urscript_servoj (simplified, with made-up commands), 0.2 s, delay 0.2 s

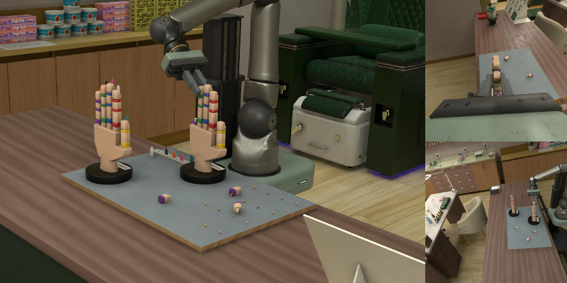R joints 77 -11 -23 122 52 78 -109, 145 -334 245, 81 -11 -57, -13 -99 1, 18. Torso joints 318. Base. Camera 1435 -1541 670, -68 66 -30, 69 72 3
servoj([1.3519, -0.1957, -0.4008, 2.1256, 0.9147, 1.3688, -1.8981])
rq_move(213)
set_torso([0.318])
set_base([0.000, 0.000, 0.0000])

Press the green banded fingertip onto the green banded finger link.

servoj([1.3486, -0.1971, -0.4021, 2.1277, 0.9151, 1.3667, -1.8970])
rq_move(178)
